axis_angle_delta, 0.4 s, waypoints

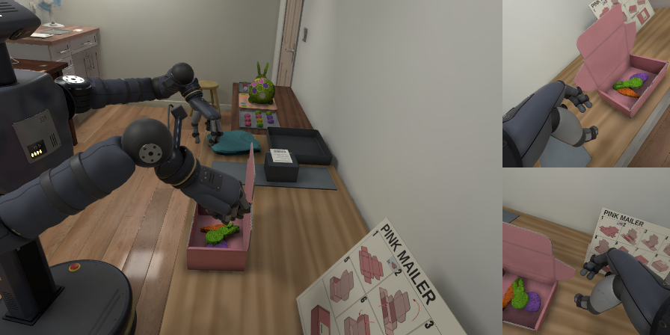R 681 -190 1045, -4 37 -93, 99 10 0, 34, tips 15 23 125, 24 71 126, 6 71 125, -10 40 66, -22 39 60. L 528 196 999, 1 -22 -97, -97 22 -6, 33, tips 15 -23 125, 24 -71 125, 6 -71 125, -10 -40 66, -21 -39 60. Base. Camera 790 -673 1428, -10 86 -50, 98 17 8

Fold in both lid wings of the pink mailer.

right position: 4.4 3.5 -1.3; rotation: 0.09 -0.66 -0.74 0.7; gripper: 3.4; thumb: 0.0 0.0 0.0; index: 0.0 0.1 0.0; middle: 0.0 0.1 0.1; ring: 0.0 0.0 0.0; little: 0.0 0.0 0.0
left position: 10.1 -1.0 3.6; rotation: -0.31 0.10 0.95 27.7; gripper: 3.3; thumb: 0.0 0.0 0.0; index: 0.0 0.0 0.0; middle: 0.0 0.0 0.0; ring: 0.0 0.0 0.0; little: 0.0 0.0 0.0
base: 0.0 0.0 0.0
